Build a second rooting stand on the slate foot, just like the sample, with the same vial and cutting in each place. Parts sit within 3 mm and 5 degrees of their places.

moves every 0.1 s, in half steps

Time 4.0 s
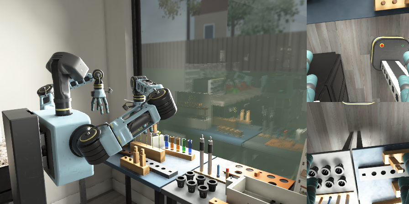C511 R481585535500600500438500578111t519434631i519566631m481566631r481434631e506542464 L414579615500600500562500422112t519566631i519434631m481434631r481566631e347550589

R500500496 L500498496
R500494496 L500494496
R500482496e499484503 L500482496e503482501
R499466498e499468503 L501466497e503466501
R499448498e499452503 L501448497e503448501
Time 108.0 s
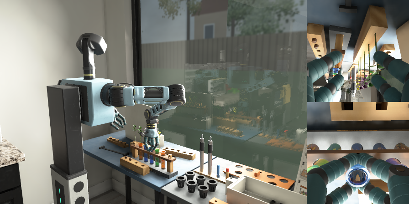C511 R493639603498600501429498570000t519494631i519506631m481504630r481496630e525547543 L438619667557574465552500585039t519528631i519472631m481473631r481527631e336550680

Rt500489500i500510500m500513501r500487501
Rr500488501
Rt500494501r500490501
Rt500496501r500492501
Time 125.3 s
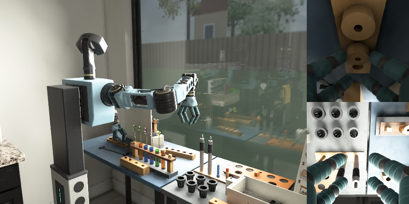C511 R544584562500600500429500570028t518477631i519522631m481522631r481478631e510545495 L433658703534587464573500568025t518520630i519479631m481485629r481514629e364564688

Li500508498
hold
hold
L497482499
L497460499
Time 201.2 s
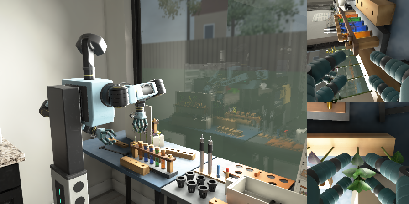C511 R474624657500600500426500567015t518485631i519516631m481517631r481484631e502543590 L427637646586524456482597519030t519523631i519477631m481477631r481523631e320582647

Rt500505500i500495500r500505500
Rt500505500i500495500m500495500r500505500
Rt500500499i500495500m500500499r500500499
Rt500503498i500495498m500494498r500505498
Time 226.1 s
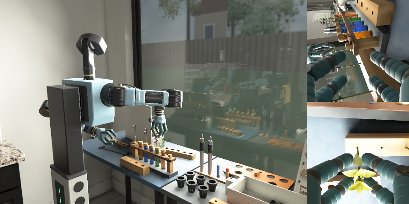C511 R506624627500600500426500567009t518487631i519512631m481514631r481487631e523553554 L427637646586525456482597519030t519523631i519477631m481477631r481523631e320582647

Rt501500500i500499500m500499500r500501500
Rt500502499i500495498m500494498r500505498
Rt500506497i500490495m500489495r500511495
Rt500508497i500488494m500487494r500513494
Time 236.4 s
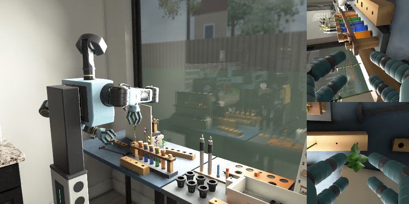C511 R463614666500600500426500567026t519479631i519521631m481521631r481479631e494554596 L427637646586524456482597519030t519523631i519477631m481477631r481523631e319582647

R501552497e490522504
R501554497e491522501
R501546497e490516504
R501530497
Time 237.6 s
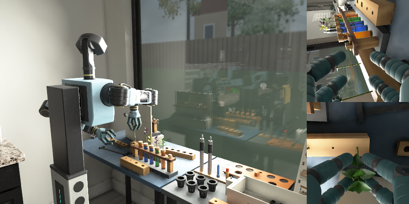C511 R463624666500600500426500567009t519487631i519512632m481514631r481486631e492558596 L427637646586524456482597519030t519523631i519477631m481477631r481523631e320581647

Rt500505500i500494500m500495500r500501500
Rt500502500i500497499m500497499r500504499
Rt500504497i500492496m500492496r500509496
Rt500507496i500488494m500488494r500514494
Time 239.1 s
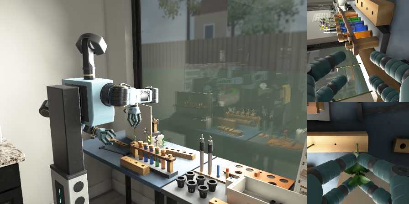C511 R463615667500600501426500567000t519491629i519507630m481508629r481492629e493555596 L427637646586524456482597519030t519523631i519477631m481477631r481523631e320581647

R502388489500492500500t500505498i500490495
R507410477498478501500r500507497
R514434458498466501500e535464478
R522452441498456501500e549474465
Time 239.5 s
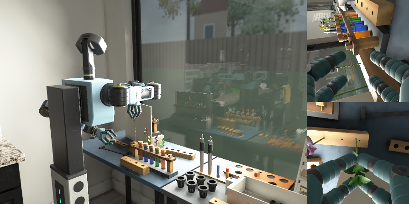C511 R464601663500600501419499558000t519491629i519507630m481507629r481492629e497548594 L427637646586524456482597519030t519523631i519477631m481477631r481523631e320582647

R528460428500450500500
R529462422499448498500
R530464420499446498500
R530464420497448499500
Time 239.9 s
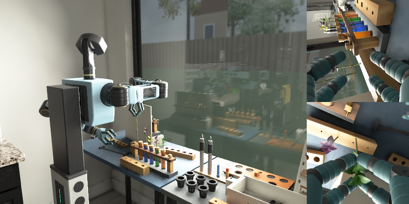C511 R468595653500600501407500537000t519491629i519507630m481507629r481492629e506545586 L427637646586524456482597519030t519523631i519477631m481477631r481523631e320581647

R530466420497446499500
R530464420498446501500
R531464419498446501500
R531464419498448501500
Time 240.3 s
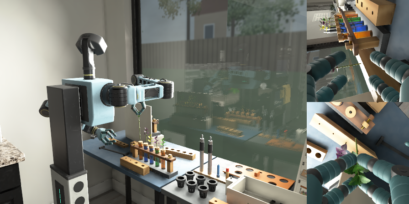C511 R473590641500600501400500508000t519491629i519507630m481507629r481492629e514543576 L427637646586524456482597519030t519523631i519477631m481477631r481523631e320581647

R530464420497448499500
R530466420497448499500e532486435
R530466420497446499500
R530466420497446499500t500505498m500494498
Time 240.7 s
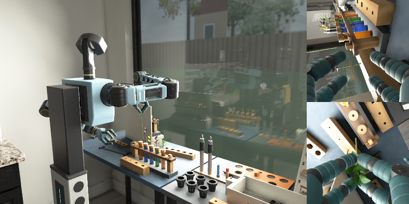C511 R478584627500600501403500476000t519491629i519507630m481507629r481492629e520542566 L427637646586524456482597519030t519523631i519477631m481477631r481523631e320581647

R529468422497446499500
R528472425498446501500
R525486435498446501500
R520504445498448501500
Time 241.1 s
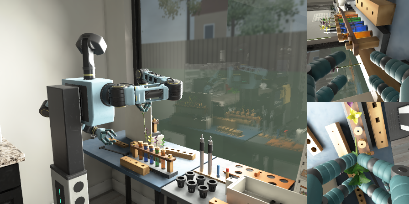C511 R482580616500600501414500449000t519491629i519507630m481507629r481492629e523541555 L427637646586524456482597519030t519523631i519477631m481477631r481523631e320581647

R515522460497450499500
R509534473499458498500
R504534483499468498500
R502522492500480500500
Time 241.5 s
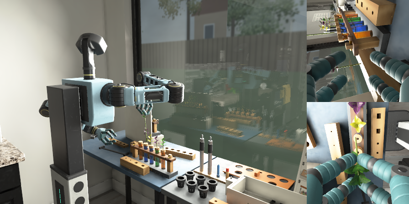C511 R484584612500600500428500431000t519491629i519507630m481507629r481492629e525544549 L427637646586525456482597519030t519523631i519477631m481477631r481523631e320581647

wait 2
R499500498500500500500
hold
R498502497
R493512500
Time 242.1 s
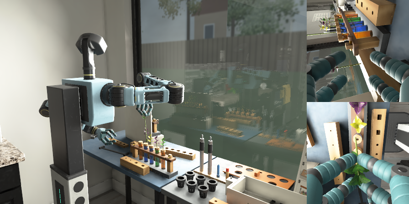C511 R484585612500600500429500429000t519491629i519507630m481507629r481492629e525545549 L427637646586525456482597519030t519523631i519477631m481477631r481523631e320581647

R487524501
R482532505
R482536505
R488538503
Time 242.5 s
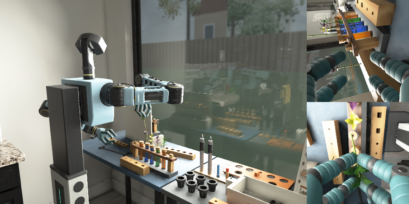C511 R481588613501600500429501429000t520491629i519506629m481508629r481493629e524546551 L427637645586524456482597519030t519523631i519477631m481477631r481523631e320581647

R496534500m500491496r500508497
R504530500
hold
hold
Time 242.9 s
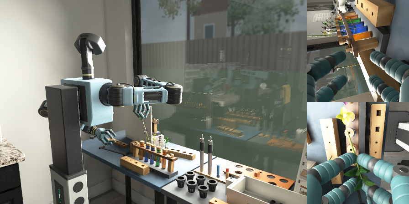C511 R480589613501600500430501429001t520490629i519507629m481509629r481494628e524547552 L426637645586524456483597519030t519523631i519477631m481477631r481523631e320582647

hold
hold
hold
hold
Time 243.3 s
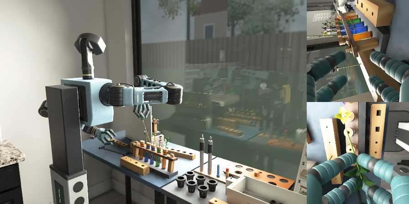C511 R480589613501600500430501429001t520490629i519507629m481509629r481494628e524547552 L426637645586524456483597519030t519523631i519477631m481477631r481523631e320582647

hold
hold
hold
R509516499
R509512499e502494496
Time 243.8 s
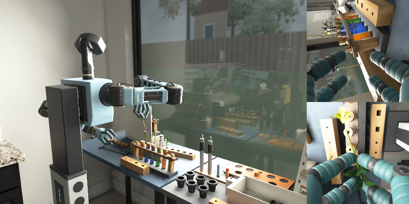C511 R480589613501600500430501429001t520490629i519507629m481509629r481494628e524547552 L426637645586524456483597519030t519523631i519477631m481477631r481523631e320582647

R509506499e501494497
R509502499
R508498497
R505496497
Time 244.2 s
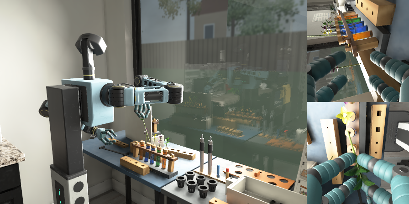C511 R481589613500600500430500429001t520490630i519507629m481508629r481494629e524546551 L427637646586524456482597519030t519523631i519477631m481477631r481523631e320582647

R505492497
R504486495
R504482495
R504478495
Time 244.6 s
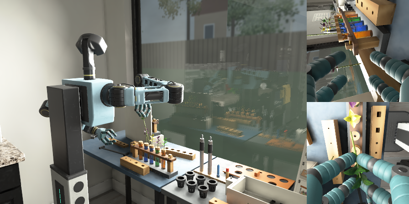C511 R482587613500600500429500429000t520490630i519506629m481508629r481493629e524545551 L427637646586525456482597519030t519523631i519477631m481477631r481523631e320582647

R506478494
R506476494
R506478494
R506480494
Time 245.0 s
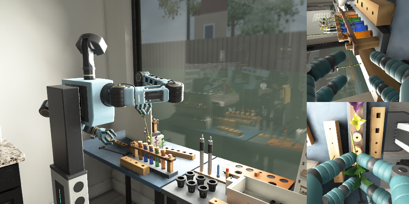C511 R482584613500600500429500429000t520490630i519506629m481508629r481493629e524544550 L427637646586524456482597519030t519523631i519477631m481477631r481523631e320582647

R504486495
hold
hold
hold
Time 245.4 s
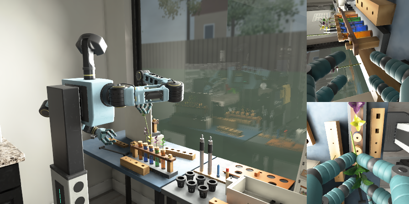C511 R483582612500600500429500429000t520490630i519506629m481508629r481493629e524543550 L427637646586525456482597519030t519523631i519477631m481477631r481523631e320582647

hold
R501502497499500510500
R502506499501500521500
R504508500502500529500
R506508498503500531500
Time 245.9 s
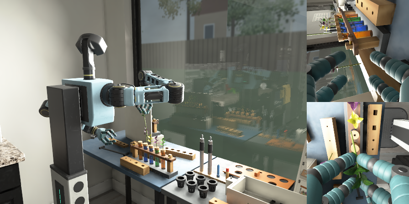C511 R483582612492600500430494429000t520490630i519506629m481508629r481493629e525545548 L427637646586524456482597519030t519523631i519477631m481477631r481523631e320582647

R506510498502500522500
R503514498
hold
hold
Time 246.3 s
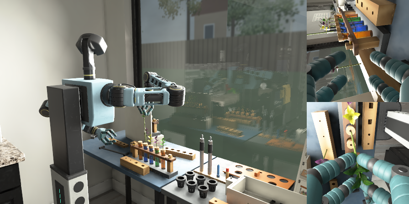C511 R484584613482598501431488429000t520491630i519506629m481508629r481493629e525547545 L427637646586525456482597519030t519523631i519477631m481477631r481523631e320582647

hold
Rm500492497r500509496
R498500497
hold
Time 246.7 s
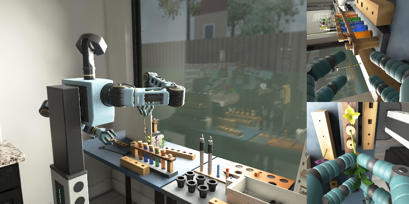C511 R484584613482598501431488429000t519491630i519506629m481508630r481493629e525548545 L427637646586525456482597519030t519523631i519477631m481477631r481523631e320582647

R499502498
R500506500
R498512501
R500514500
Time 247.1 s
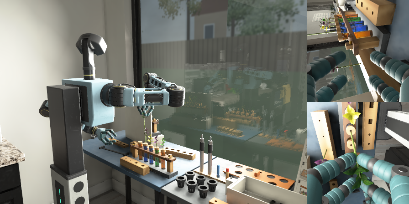C511 R484586613482598501431488429000t519491630i519506629m481508630r481493629e525548545 L427637646586525456482597519030t519523631i519477631m481477631r481523631e320582647

R499516498
R498518497
R498516497
Rt499505498r500509495
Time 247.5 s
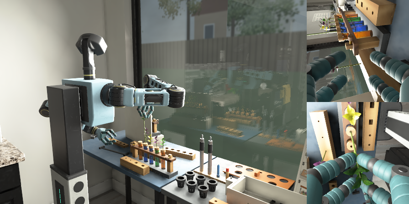C511 R483588613482598501431488429000t519491630i519506629m481508630r481493629e525549545 L427637646586525456482597519030t519523631i519477631m481477631r481523631e320582647

hold
hold
hold
R502516496499500503500
R505532497500500504500
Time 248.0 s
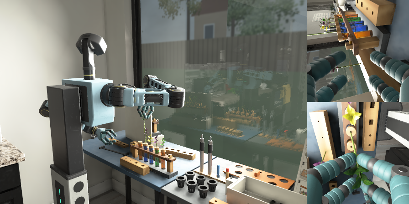C511 R483589613482598501431488429000t519490630i519506629m481508630r481494629e525550544 L427637646586525456482597519030t519523631i519477631m481477631r481523631e320582647

R507548496500500507500
R508554495500500507500
R504566495e499520484
R500578496
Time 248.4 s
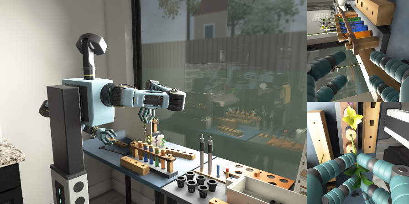C511 R485597613478598500431485429000t519490630i519506629m481508630r481494629e525554542 L427637646586525456482597519030t519523631i519477631m481477631r481523631e320582647

R498590497
R496594498
R496588498
R496578498
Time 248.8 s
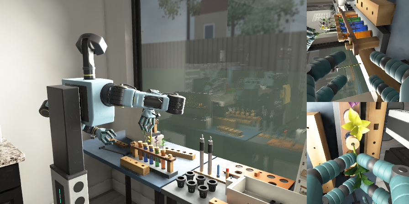C511 R485610613478597500431484429000t519490630i519506629m481508630r481494629e524559541 L427637646586525456482597519030t519523631i519477631m481477631r481523631e320582647

R498562497
R498546497t500503499i500492497m500493497r500507497
R498528497t500501500i500497499m500498499r500502499
Rt500499500i500501500m500501500r500499500
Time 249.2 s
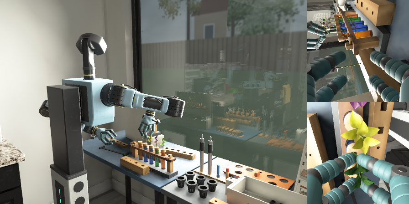C511 R484620612478597500431484429000t520490630i519506630m481508630r481493629e524562541 L427637646586525456482597519030t519523631i519477631m481477631r481523631e320582647

Rt500497500i500503500m500504500r500497500
Rt500495500i500505500m500506500r500495500
Rt499492501i500510501m500508501r500491501
Rt499495501i500512502m500509502r500490502
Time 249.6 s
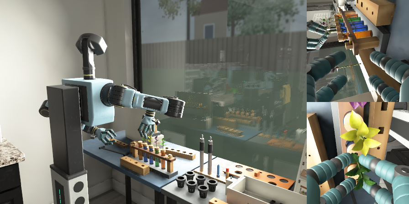C511 R484621612478597500431485429009t519485630i519510629m481513629r481488629e524562541 L427637646586525456482597519030t519523631i519477631m481477631r481523631e320582647

Ri500512502m500508502r500494502
R499496498t500496501i500513501m500511502r500494501
R499480498i500507500m500507500
R499462498i500501500m500502500
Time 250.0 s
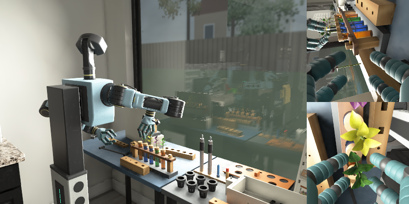C511 R484620612478597500431485429028t519480631i519524631m481523631r481480631e524562541 L427637646586525456482597519030t519523631i519477631m481477631r481523631e320582647

R501450497r500498500
R502446499500502500500t500499500i500497500m500498500
R500452504499512498500
R500460512498526497500
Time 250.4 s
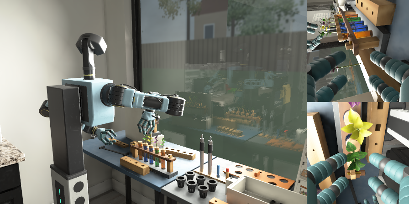C511 R484613613478598501430485430027t519479631i519522631m481522631r481479631e524559541 L427637646586525456482597519030t519523631i519477631m481477631r481523631e320582647

R499472524495538496500
R500480538495546496500
R498486546494550494500e497492547
R499488550494552494500e496488550
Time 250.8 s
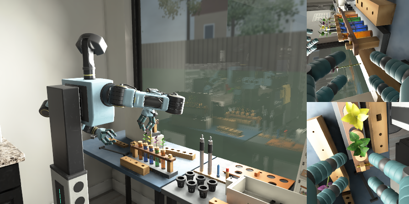C511 R485609618481598503416485448027t519478631i519522631m481522631r481479631e524558546 L427637646586525456482597519030t519523631i519477631m481477631r481523631e320582647

R497488552494554494500
R498488553496554493500
R497488552496552493500
R499488550496552493500
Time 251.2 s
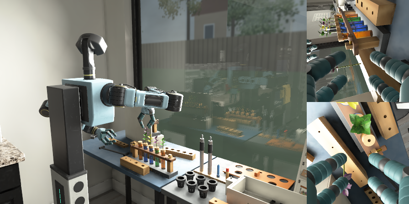C511 R484607627485599504404487476027t519478631i519522631m481522631r481478631e523557554 L427637646586525456482597519030t519523631i519477631m481477631r481523631e320582647

R499488550494552494500
R499490550494552494500
R498490553496552493500
R499490550496552493500
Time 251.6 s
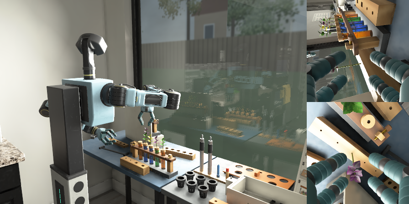C511 R484606635490599504401490504027t519478631i519522631m481522631r481478631e520556563 L427637646586525456482597519030t519523631i519477631m481477631r481523631e320582647

R497494547496554493500
R498498542496554493500
R497506537496552493500
R500512531496552493500
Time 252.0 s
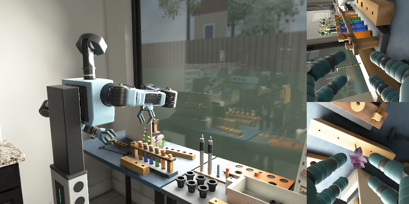C511 R484605643495600503406494534027t519478631i519522631m481522631r481478631e517555571 L427637646586525456482597519030t519523631i519477631m481477631r481523631e320581647

R499522524494552494500e481500533
R499528517496552493500
R499532510497546495500
R500530504497538495500
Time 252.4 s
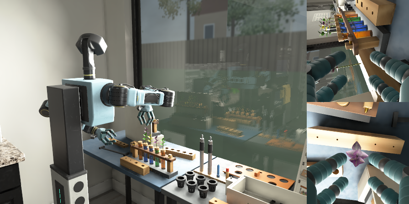C511 R484609646498600501417498556027t519478631i519522631m481522631r481478631e514556575 L427637646586525456482597519030t519523631i519477631m481477631r481523631e320581647

R500520500498524497500
hold
hold
hold
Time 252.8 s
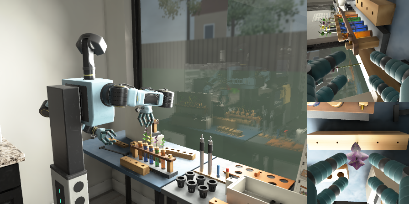C511 R484612647500600500426500567027t519478631i519522631m481522631r481478631e513557576 L427637646586524456482597519030t519523631i519477631m481477631r481523631e320581647

hold
R500512496
R500526496
R500544496
R500554496
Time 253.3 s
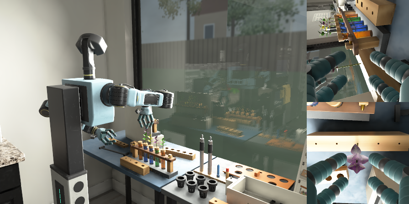C511 R484615647500600500426500567027t519478631i519522631m481522631r481478631e513558576 L427637646586524456482597519030t519523631i519477631m481477631r481523631e320582647

R501554497
R501546497
R501530497
R500516496
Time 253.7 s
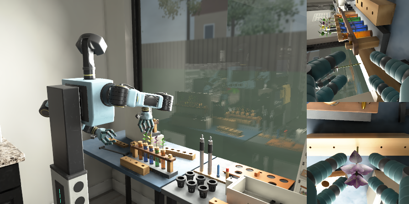C511 R484623647500600499426500567027t519478631i519522631m481522631r481478631e512562576 L427637646586525456482597519030t519523631i519477631m481477631r481523631e320581647

hold
Rt500506500i500495500m500495500r500505500
hold
Rt500506500i500495500m500495500r500505500
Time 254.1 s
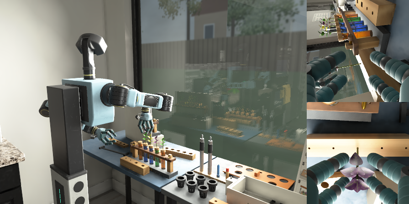C511 R484624647500600500426500567019t519483631i519519631m481519631r481481631e512562576 L427637646586524456482597519030t519523631i519477631m481477631r481523631e320581647

Rt500506500i500495500m500495500r500505500
Rt500506500i500495500m500495500r500505500
Rt500506500i500495500m500495500r500505500
Rt500501500i500495500m500499500r500505500
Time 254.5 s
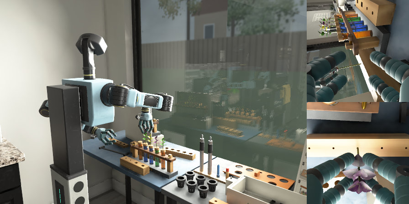C511 R484624647500600500426500567009t519488632i519514631m481515631r481486631e512562576 L427637646586524456482597519030t519523631i519477631m481477631r481523631e320582647

Ri500495500r500500499
Rt500504498i500497499m500495498r500504498
Rt500508497i500494497m500489496r500509496
Rt500510496i500491495m500487495r500513495
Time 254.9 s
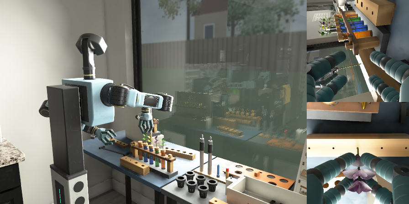C511 R484624647500600500426500567004t519490631i519511631m481513631r481487631e512562576 L427637646586524456482597519030t519523631i519477631m481477631r481523631e320582647

Rt499507497i500492496m500490496r500510496
hold
Rt499505498m500490496r500510496
Ri500492497
Rm500489496
Rr500511496
Rt500506498
Ri500491496m500488495
R501478497
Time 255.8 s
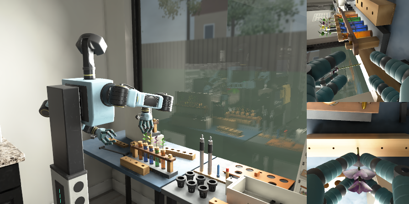C511 R484624647500600500426500567002t519492631i519510630m481513631r481488631e512562576 L427637646586524456482597519030t519523631i519477631m481477631r481523631e320581647

R501444497i500490496r500512495
R501408497m500487495
R501384497e510446501
R500388496500494500500t499507497i500489495m500486494r500513494e506446506
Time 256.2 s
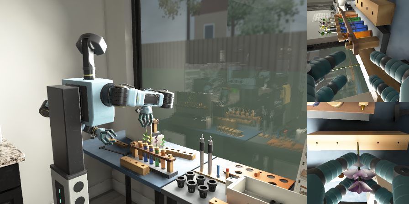C511 R484610647500600500426500567002t519492631i519510630m481512631r481488631e514557576 L427637646586524456482597519030t519523631i519477631m481477631r481523631e320582647

R500412496500480500500
R497436492500466500500
R496452490500454500500m500487494
R496458486500450500500
